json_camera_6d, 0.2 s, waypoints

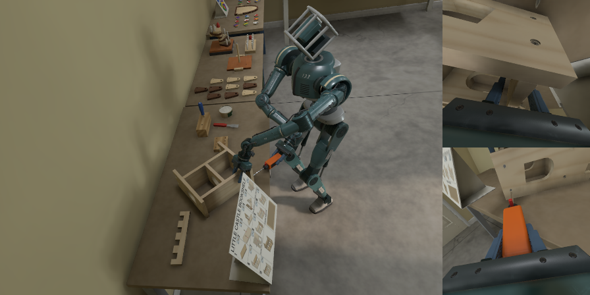R 317 78 1825, -64 77 0, -58 -49 65, 42. L 86 167 1685, -25 87 42, 58 49 -65, 45. Base. Camera 1386, -17 -71 -68
{"right": {"position": [0.317, 0.078, 1.825], "rotation": [-0.499, -0.420, -0.758, -0.580, -0.488, 0.652], "gripper": 0.042}, "left": {"position": [0.086, 0.167, 1.685], "rotation": [0.774, -0.082, 0.628, 0.581, 0.486, -0.653], "gripper": 0.045}, "base": [0.000, 0.000, 0.000]}

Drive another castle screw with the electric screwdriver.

{"right": {"position": [0.317, 0.077, 1.824], "rotation": [-0.496, -0.423, -0.758, -0.580, -0.487, 0.652], "gripper": 0.032}, "left": {"position": [0.086, 0.167, 1.685], "rotation": [0.774, -0.083, 0.628, 0.582, 0.485, -0.653], "gripper": 0.045}, "base": [0.000, 0.000, 0.000]}
